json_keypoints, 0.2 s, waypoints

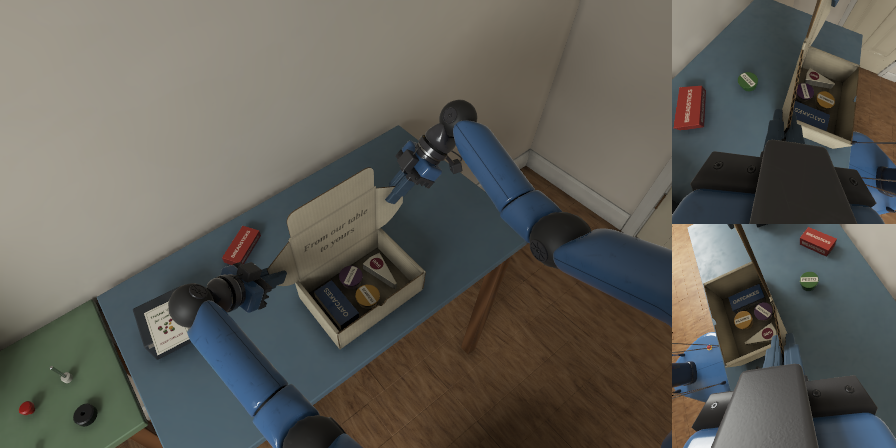R 722 -153 188, 12 66 -75, 98 -18 0, 7. L 702 159 162, 23 -76 -60, -96 -29 0, 6. Base. Camera 165 273 1000, 55 -27 -79, -53 -84 -8
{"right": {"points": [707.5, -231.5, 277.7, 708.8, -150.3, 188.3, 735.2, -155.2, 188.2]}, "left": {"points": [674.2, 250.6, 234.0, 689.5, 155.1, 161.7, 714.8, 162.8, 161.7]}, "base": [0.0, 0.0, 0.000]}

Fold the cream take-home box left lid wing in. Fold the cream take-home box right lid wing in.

{"right": {"points": [681.2, -223.4, 277.2, 703.5, -145.7, 187.9, 721.8, -153.7, 187.8]}, "left": {"points": [644.5, 238.0, 232.9, 683.6, 149.6, 161.2, 701.3, 159.7, 161.2]}}
